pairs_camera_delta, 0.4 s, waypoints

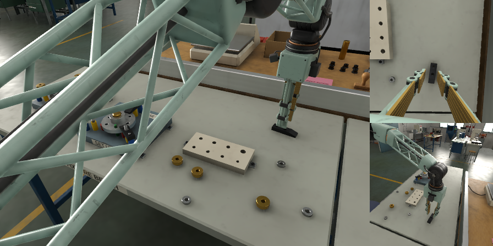R 346 -19 884, 3 82 57, 61 -47 64, 42. Base. Camera 579, -5 -81 -58

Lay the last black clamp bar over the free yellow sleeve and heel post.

position x=+5 y=+28 z=+24 rotation rx=+0.5 ry=+0.6 rz=-0.8 | base forward=+0 left=+0 turn_left=+0.0
